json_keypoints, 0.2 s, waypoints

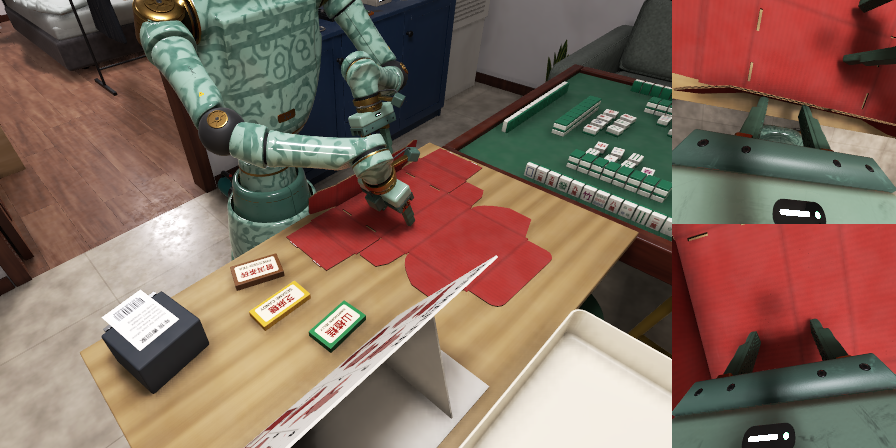R 580 -26 804, 1 42 -91, 100 -1 0, 70. L 442 72 850, 35 -1 -94, -2 -100 0, 44. Base. Camera 1079 -636 1442, -58 49 -65, 68 73 -5
{"right": {"points": [579.6, -77.4, 912.2, 535.1, -25.9, 803.6, 625.4, -26.9, 803.7]}, "left": {"points": [400.5, 73.3, 962.6, 441.4, 40.5, 850.1, 442.4, 104.4, 850.0]}, "base": [0.0, 0.0, 0.000]}

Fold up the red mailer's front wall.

{"right": {"points": [575.9, -86.6, 943.8, 534.0, -34.6, 835.1, 620.2, -36.8, 835.1]}, "left": {"points": [396.6, 87.4, 998.2, 437.7, 51.0, 886.0, 438.8, 120.9, 885.5]}, "base": [-0.1, -0.1, -0.001]}
